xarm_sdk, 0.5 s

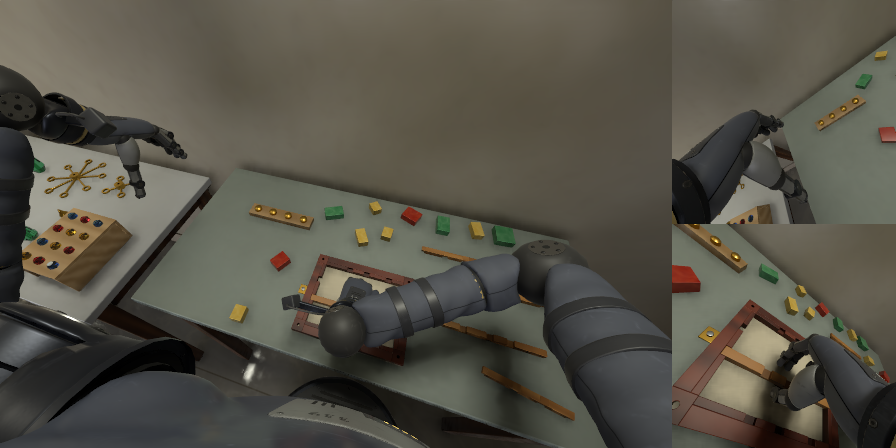R 338 50 26, 2 0 -100, 100 -8 2, 34, tips 14 22 125, 24 71 126, 6 71 125, -10 40 66, -22 39 59. L 400 461 289, 0 0 -100, -100 0 0, 96, tips 15 12 123, 21 -106 124, 4 -106 125, -13 -107 122, -28 -104 102. Base. Camera 121 21 633, 58 17 -80, 28 -96 0
right.set_servo_cartesian([337.5, 50.1, 26.1, 179.0, -0.3, 85.4])
right.set_gripper_position(297)
right.move_thumb(14.4, 22.3, 124.9)
right.move_index(23.9, 70.8, 125.7)
right.move_middle(6.3, 70.9, 125.5)
right.move_ring(-10.1, 40.1, 65.7)
right.move_little(-21.6, 39.2, 59.4)
left.set_servo_cartesian([399.5, 461.5, 289.2, 180.0, -0.1, -90.0])
left.set_gripper_position(850)
left.move_thumb(15.0, 12.0, 123.1)
left.move_index(21.1, -105.6, 124.2)
left.move_middle(4.0, -106.2, 125.3)
left.move_ring(-12.6, -106.9, 121.5)
left.move_little(-28.2, -104.4, 102.2)
base.move(0.0, 0.0, 0.0)

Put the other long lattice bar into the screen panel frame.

right.set_servo_cartesian([337.6, 47.9, 45.5, 179.8, 0.1, 83.6])
right.set_gripper_position(294)
right.move_thumb(14.6, 22.4, 124.9)
right.move_index(24.4, 70.7, 125.7)
right.move_middle(6.3, 70.3, 125.5)
right.move_ring(-10.1, 40.1, 66.2)
right.move_little(-21.0, 39.2, 58.6)
left.set_servo_cartesian([399.5, 461.4, 289.2, 180.0, -0.1, -90.0])
